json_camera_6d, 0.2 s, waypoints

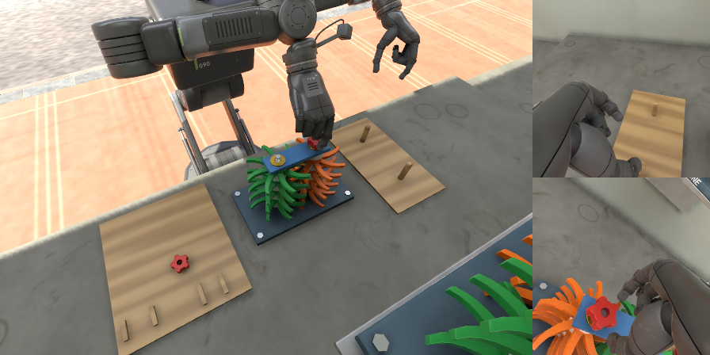R 103 -92 580, 1 60 80, 35 75 -56, 25, tips 9 19 123, 16 75 125, 6 44 67, -10 42 58, -22 41 52. L 323 -278 691, -22 88 43, -89 -36 28, 33, tips 15 -14 124, 15 -80 125, 7 -43 74, -10 -40 66, -21 -39 60. Base. Camera 626, -1 -60 -80
{"right": {"position": [0.103, -0.092, 0.580], "rotation": [0.937, -0.288, 0.200, 0.350, 0.749, -0.562], "gripper": 0.025, "thumb": [0.009, 0.019, 0.123], "index": [0.016, 0.075, 0.125], "middle": [0.006, 0.044, 0.067], "ring": [-0.010, 0.042, 0.058], "little": [-0.022, 0.041, 0.052]}, "left": {"position": [0.323, -0.278, 0.691], "rotation": [-0.402, 0.322, -0.857, -0.889, -0.360, 0.281], "gripper": 0.033, "thumb": [0.015, -0.014, 0.124], "index": [0.015, -0.080, 0.125], "middle": [0.007, -0.043, 0.074], "ring": [-0.010, -0.040, 0.066], "little": [-0.021, -0.039, 0.060]}, "base": [0.000, 0.000, 0.000]}

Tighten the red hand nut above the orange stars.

{"right": {"position": [0.068, -0.091, 0.563], "rotation": [0.937, -0.288, 0.201, 0.350, 0.749, -0.562], "gripper": 0.036, "thumb": [0.014, 0.013, 0.124], "index": [0.015, 0.082, 0.125], "middle": [0.006, 0.044, 0.073], "ring": [-0.010, 0.041, 0.062], "little": [-0.021, 0.040, 0.056]}, "left": {"position": [0.323, -0.279, 0.691], "rotation": [-0.402, 0.321, -0.858, -0.889, -0.360, 0.282], "gripper": 0.033, "thumb": [0.015, -0.014, 0.124], "index": [0.015, -0.080, 0.125], "middle": [0.007, -0.043, 0.074], "ring": [-0.010, -0.040, 0.066], "little": [-0.021, -0.039, 0.060]}, "base": [0.000, 0.000, 0.000]}
